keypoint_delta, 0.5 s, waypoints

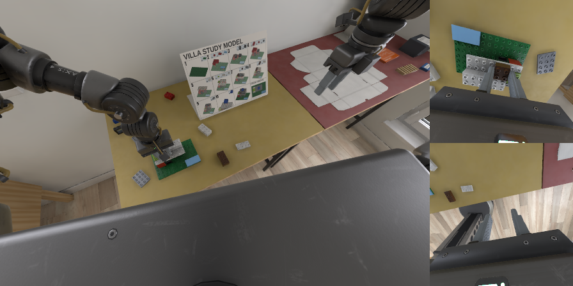R 328 312 347, -1 100 0, 90 1 44, 42. L -204 547 233, 0 100 -1, -90 0 -44, 31. Camera 626, 0 89 46, 100 0 0

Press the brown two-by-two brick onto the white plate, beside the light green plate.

R500500500 L499509500514500507487500494
